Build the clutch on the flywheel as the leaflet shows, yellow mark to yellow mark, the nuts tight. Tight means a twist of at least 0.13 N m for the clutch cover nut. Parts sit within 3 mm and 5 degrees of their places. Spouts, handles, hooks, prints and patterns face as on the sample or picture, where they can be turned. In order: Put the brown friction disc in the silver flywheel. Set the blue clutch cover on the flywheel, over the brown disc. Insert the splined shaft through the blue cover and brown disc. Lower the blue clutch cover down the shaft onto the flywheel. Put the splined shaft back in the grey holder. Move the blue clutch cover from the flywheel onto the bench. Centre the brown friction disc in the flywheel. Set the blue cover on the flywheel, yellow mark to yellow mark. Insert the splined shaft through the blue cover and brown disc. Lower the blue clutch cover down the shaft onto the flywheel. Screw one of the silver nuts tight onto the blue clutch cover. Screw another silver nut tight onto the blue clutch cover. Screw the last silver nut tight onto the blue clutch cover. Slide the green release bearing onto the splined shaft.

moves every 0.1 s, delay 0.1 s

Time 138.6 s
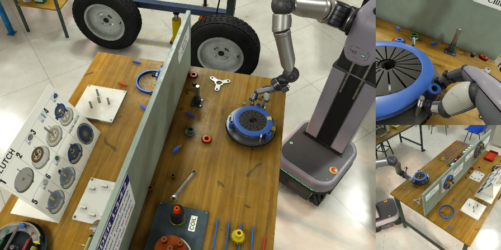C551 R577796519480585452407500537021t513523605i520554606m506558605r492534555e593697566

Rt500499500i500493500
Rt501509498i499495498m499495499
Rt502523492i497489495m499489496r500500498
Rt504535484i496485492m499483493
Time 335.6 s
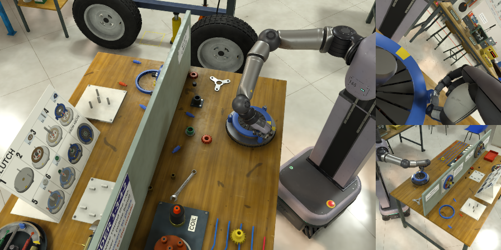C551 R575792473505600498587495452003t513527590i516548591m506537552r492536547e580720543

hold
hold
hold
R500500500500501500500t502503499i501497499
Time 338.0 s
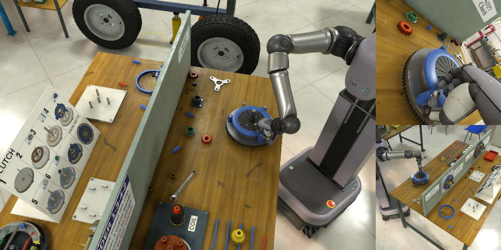C551 R574792475496600503429495570011t514523590i515556591m505537562r492534555e583706518

R501499499500426500500
R501499499500427500500
R501499499500427500500e501486555
R501498499500427500500
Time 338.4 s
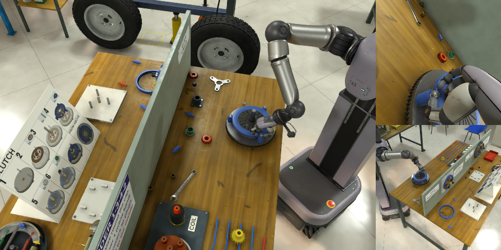C551 R573792474495600500400495496012t515523590i515556591m505537562r492534555e583699532

R502499499500426500500
R502499498500426500500
R502499498500426501500t500501500
R502499498500426501500t500503499i500497499
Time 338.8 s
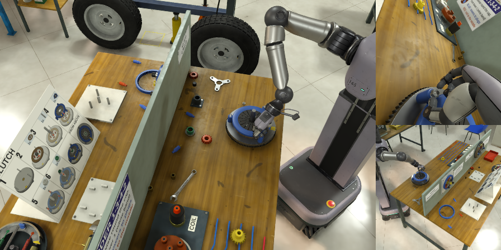C551 R573792474497600497433496426012t515523590i515556591m505537562r492534555e585695547

R502499499500430500500t500503500i500497500
R502499500500447499500t500504500i500495500
R502499501500468499500t500502501i500496501
R502499501500488499500t500498500i501495500
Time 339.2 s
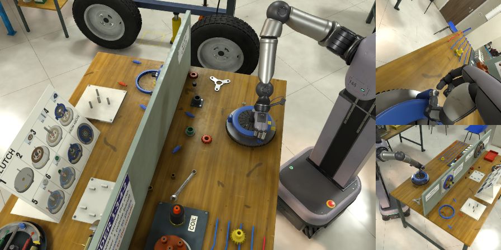C551 R573792473500600495501495400006t515526590i515552592m505537562r492534555e585694546

R502499500500503500500i501495500
R501499500500526500500t500497500i501495500
R501499500500547500500t500501500i500498499e500504510
R501500501500563500500t500505499i500497497m500500498r500500499
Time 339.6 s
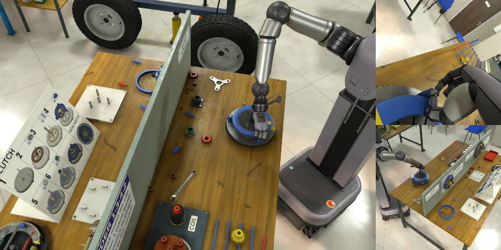C551 R574792473499600495491495401007t515524590i516549592m505537562r492534555e585694547

R501500503500571500500t501507497i501495496m500500497r500500497
R502500503501573500500t501508497i501494497
R502499502500574500500m500500497
R503499502500574500500r500500498
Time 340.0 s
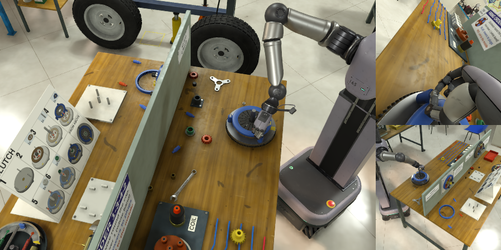C551 R573792474497600497418496442004t515526590i516548591m505537559r492534552e583698543

R503499501500574501500i501493497m500500497r500500498e495515446
R503499501501574501500t501507497r500500498
R503499500501574501500i501494497m500500498r500500498
R504500499500574500500m500500498r500500498
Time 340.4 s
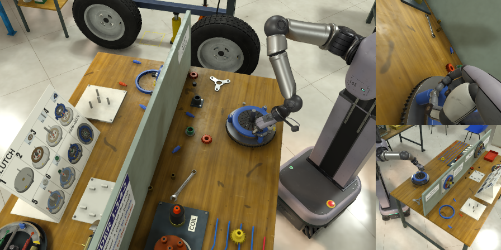C551 R573792475495600500401495509003t515526590i516547591m505537556r492534550e582703527

R504500498500574500500
R503500498500574500500m500500498r500501498
R503499498500574500500
R502499497500574500500e502528483
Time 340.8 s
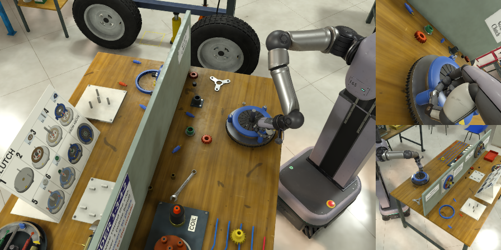C551 R574792475497600504438495578003t514526590i516547591m505537554r492534548e583709516

R502500497500575500500
R501500497500575500500m500501499r500501499
R501500497500575500500
R500500497500574500500
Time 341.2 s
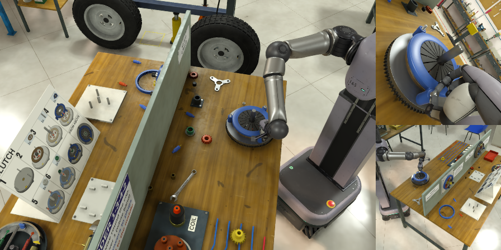C551 R575792475501600505514495599004t514526590i515547591m505538553r492535547e583718513

R499500497500574501500
R499500498500575501500
R498500498500575501500
R498499499500575500500
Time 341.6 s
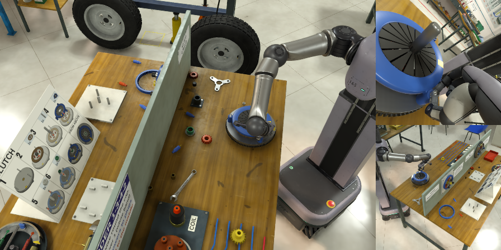C551 R575792474504600503586495550004t514526590i515547591m505538553r492536547e582721520

R497499499500575500500
R497499500500575500500
R497499500500572500500
R498499500499553500500
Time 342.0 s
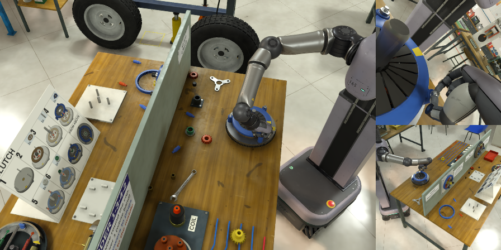C551 R575792473505600500598495482004t514527590i515548592m505538553r492536547e580721537

R499499500499531500500t501507498i501492496
hold
hold
hold
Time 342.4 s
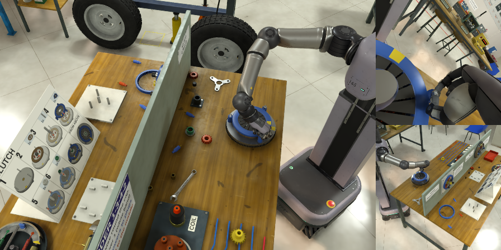C551 R575792473505600498586495449003t514527590i515548592m505538553r492536547e580720544

Rt502504498i501494497r499501500
R500499500500501501500t501502499i501497498
R500499500500502501500t499500500i500499500r500499500
R500499501500501500500t500499500i500501500r501499500
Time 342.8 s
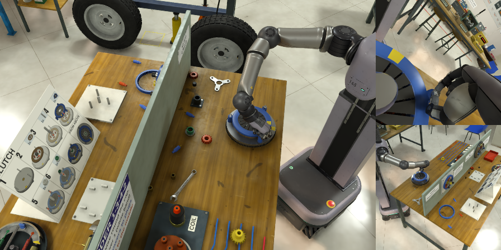C551 R575792473504600498585495448003t514527590i515548592m505538553r491536547e580720545

R500499501500497500500t500497500i500502500
R500500500500483500500t500496501i500503500
R501500499500462500500t500495500i499507499m500499502r500499502
R502500499500443500500t500498500i499507499m500500505r500499504
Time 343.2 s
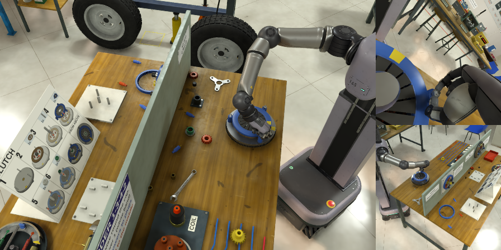C551 R574792474505600498592495461010t513523591i515553592m505538553r492535547e580721541

R503499499500432500500i499505499m500500505r500498505
R503499500500428500500t501500500i500501500m500500505r500499505
R503498501500427500500t501500500m500500504r500500505
R503498501501427500500m500499504
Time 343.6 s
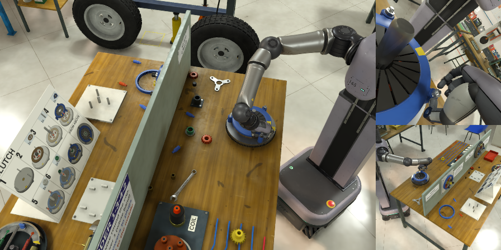C551 R575792474504600501597495525012t514522590i514557592m505537559r492533552e581721523

R502498501501427500500
R502499501501426500500
R501499501501426500500m500500501
R501499501500426500500
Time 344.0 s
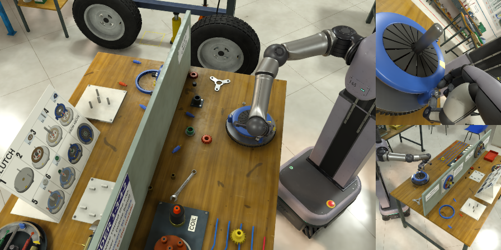C551 R575792474502600504540495592012t514522590i514557592m505536562r492534555e583718514

R500498501500427500500e500483501
R500499501500427500500
R500499501501427500500
R500499500501427500500
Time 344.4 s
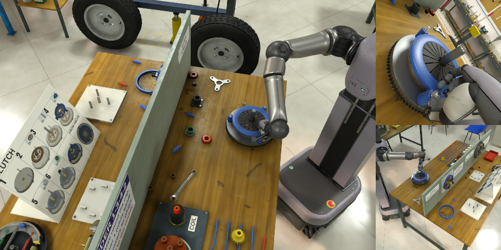C551 R574792475498600504471495595012t514522590i514557592m505537562r492534555e583712515

R500499500501427500500
R500499500500426500500
R501499500500426500500
R501499499500426500500e498480547
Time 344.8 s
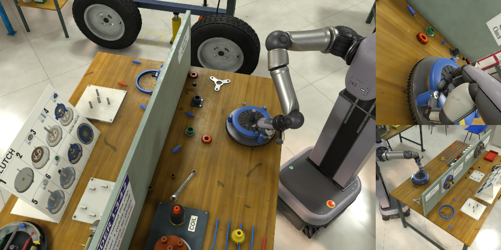C551 R573792475495600502407495535012t514522590i514557592m505537562r492534555e582704524

R501499499500427500500
R501498498500427500500e502488559
R502498498500426500500
R502499498500426500500
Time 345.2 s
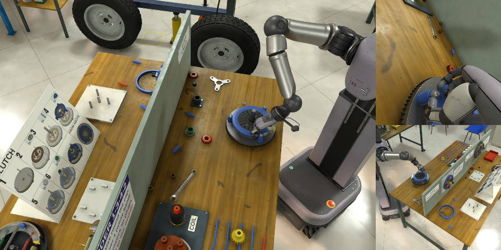C551 R573792474496600498410496457012t515522590i514557592m505537562r492534555e583699541

R502499499500426501500
R501499498499426501500t500501499i500498499
R502499498499426500500t500504499i500496498m500500499r500500499
R502499500500437499500t500505500i500495500m500500501r499500500
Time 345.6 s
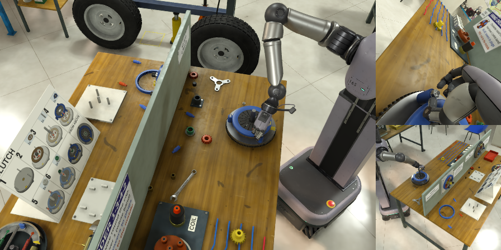C551 R573792473497600496459495409011t515523590i514556591m505537562r492534555e585695548

R502499501501457499500
R502499501500479499500t500498501i501496501m500500501r500500501
R502499500500495499500i501495500
R501499500500514500500i501495500
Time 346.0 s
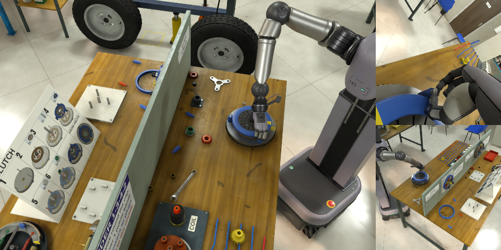C551 R574792474500600495505495400007t515524591i515551592m505536563r492534555e585694545

R501499500500537500500t500500499i500499499
R501499501500557500500t500504499i500497498m500500499r500500499e500511516
R501499502500568500500t501507498i501495497m500500497r500500497
R502499503500572500500t501507498i501494497
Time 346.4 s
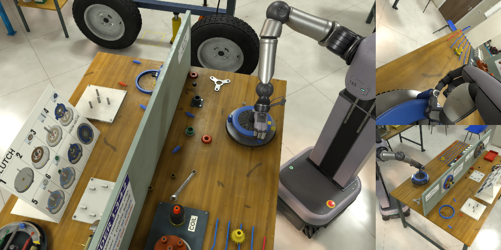C551 R573792473498600495457495410005t514525590i516548591m505536562r492534554e585696549

R502499502501574500500t501506497m500500497
R503499501501574500500t501507497i501494497m500500497r500500498
R503499501501574501500r500500498e492515447
R503499501500574501500m500500497r500500498
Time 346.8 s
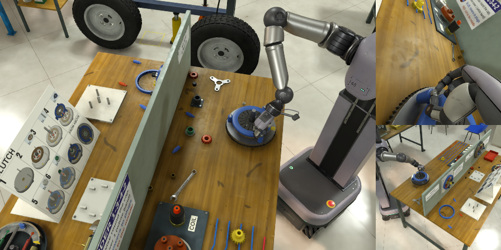C551 R573792474497600498409496459003t514526590i516547591m505536558r492534552e582700539

R503499501500574501500t502508497r500500498
R503499500500575501500
R503499499501575501500m500500498r500500498
R503500498501575500500
